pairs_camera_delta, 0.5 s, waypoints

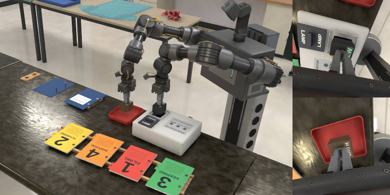R -112 16 1927, -5 86 50, 55 -39 74, 7. L 72 24 1791, -5 86 50, 54 -40 74, 7. Base. Camera 1085, 5 -86 -50

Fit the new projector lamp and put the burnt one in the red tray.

R: position x=-1 y=+25 z=+15 grip=-7 | L: position x=+0 y=+14 z=+9 rotation rx=-0.1 ry=+0.2 rz=+0.7 grip=-7 | base forward=+0 left=+0 turn_left=+0.0
